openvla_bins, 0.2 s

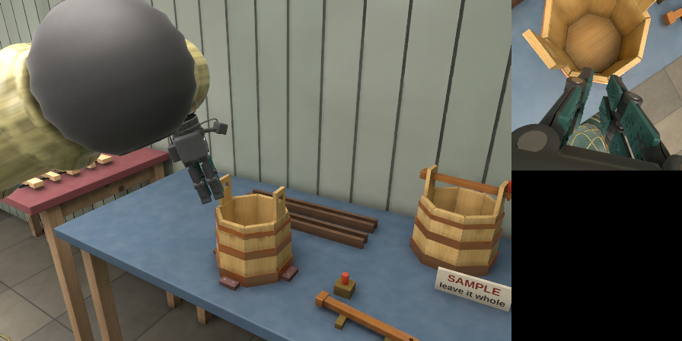R -101 45 832, 30 88 38, 11 36 -93, 20. Camera 563, -3 -93 -37

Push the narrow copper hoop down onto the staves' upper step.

113 144 137 130 118 112 46
